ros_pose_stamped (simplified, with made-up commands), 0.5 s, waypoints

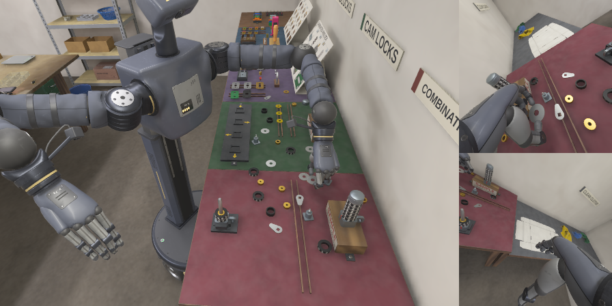R 330 -500 273, 0 0 -100, 100 9 0, 96, tips 15 -12 123, 21 106 124, 4 106 125, -13 107 122, -28 104 102. L 589 53 92, -7 -5 -100, -64 77 0, 21, tips 17 -22 107, 18 -70 108, 6 -45 63, -10 -43 55, -22 -42 51. Camera 759 -568 753, -48 58 -66, 79 60 -5
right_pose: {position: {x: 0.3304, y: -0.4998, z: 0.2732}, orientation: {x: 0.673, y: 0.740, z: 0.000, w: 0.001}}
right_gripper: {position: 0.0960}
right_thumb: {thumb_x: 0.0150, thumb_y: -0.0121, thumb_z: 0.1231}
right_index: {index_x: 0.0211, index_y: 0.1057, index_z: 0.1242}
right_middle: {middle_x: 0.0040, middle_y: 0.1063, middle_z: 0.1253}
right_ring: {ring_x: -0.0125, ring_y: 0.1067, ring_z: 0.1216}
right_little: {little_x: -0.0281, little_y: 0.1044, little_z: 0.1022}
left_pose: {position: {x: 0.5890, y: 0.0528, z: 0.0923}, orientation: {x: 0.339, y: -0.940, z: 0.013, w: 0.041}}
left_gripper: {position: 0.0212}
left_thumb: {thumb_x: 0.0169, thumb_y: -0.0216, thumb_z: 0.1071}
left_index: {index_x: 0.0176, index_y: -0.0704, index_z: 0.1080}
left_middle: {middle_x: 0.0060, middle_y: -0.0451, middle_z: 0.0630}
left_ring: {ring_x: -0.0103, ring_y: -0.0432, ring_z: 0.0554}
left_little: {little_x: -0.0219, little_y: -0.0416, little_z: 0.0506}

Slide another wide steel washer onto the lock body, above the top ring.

right_pose: {position: {x: 0.3303, y: -0.5001, z: 0.2732}, orientation: {x: 0.673, y: 0.740, z: 0.001, w: 0.001}}
right_thumb: {thumb_x: 0.0149, thumb_y: -0.0120, thumb_z: 0.1231}
right_ring: {ring_x: -0.0126, ring_y: 0.1067, ring_z: 0.1216}
left_pose: {position: {x: 0.4761, y: -0.1024, z: 0.1393}, orientation: {x: 0.338, y: -0.940, z: 0.017, w: 0.046}}
left_gripper: {position: 0.0058}
left_thumb: {thumb_x: 0.0170, thumb_y: -0.0287, thumb_z: 0.1047}
left_index: {index_x: 0.0188, index_y: -0.0613, index_z: 0.1045}
left_middle: {middle_x: 0.0060, middle_y: -0.0444, middle_z: 0.0627}
left_ring: {ring_x: -0.0106, ring_y: -0.0436, ring_z: 0.0552}
left_little: {little_x: -0.0213, little_y: -0.0411, little_z: 0.0514}
